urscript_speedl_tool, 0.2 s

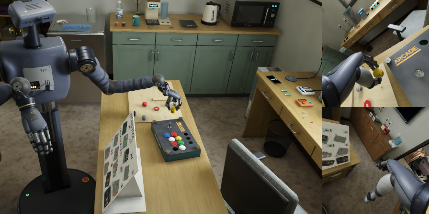R -400 778 884, 0 100 0, 63 0 -77, 96, tips 15 -12 123, 21 106 124, 4 106 125, -13 107 122, -28 104 102. L 146 1020 1526, 0 100 1, -97 0 -24, 28, tips 15 -24 124, 24 -67 125, 6 -67 125, -9 -41 57, -22 -41 52. Base. Camera 1130, 4 55 83, 100 -7 0

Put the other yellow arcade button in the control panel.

speedl(in_tool([0.000, 0.000, 0.000, 0.00, 0.00, 0.00]), a=5) # right
rq_move(0) # right
set_thumb([0.000, 0.000, 0.000]) # right
set_index([0.000, 0.000, 0.000]) # right
set_middle([0.000, 0.000, 0.000]) # right
set_ring([0.000, 0.000, 0.000]) # right
set_little([0.000, 0.000, 0.000]) # right
speedl(in_tool([0.217, 0.004, 0.000, 0.00, 0.03, 0.66]), a=5) # left
rq_move(221) # left
set_thumb([0.000, 0.000, 0.000]) # left
set_index([0.000, 0.000, 0.000]) # left
set_middle([0.000, 0.000, 0.000]) # left
set_ring([0.000, 0.000, 0.000]) # left
set_little([-0.001, -0.003, -0.005]) # left
set_base([0.000, 0.000, 0.00])
